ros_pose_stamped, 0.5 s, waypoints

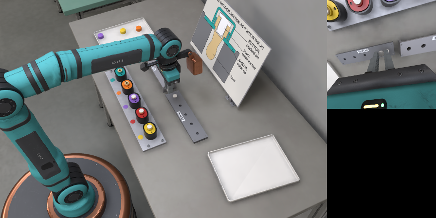R 517 177 947, 1 -1 -100, -27 96 -1, 16. Camera 407 -778 2003, 6 63 -78, 99 -13 -4
pose: {position: {x: 0.5170, y: 0.1768, z: 0.9469}, orientation: {x: -0.138, y: 0.990, z: -0.004, w: 0.006}}
gripper: {position: 0.0160}

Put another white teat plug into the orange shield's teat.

pose: {position: {x: 0.3971, y: 0.2492, z: 0.9527}, orientation: {x: -0.138, y: 0.990, z: -0.002, w: 0.004}}
gripper: {position: 0.0000}
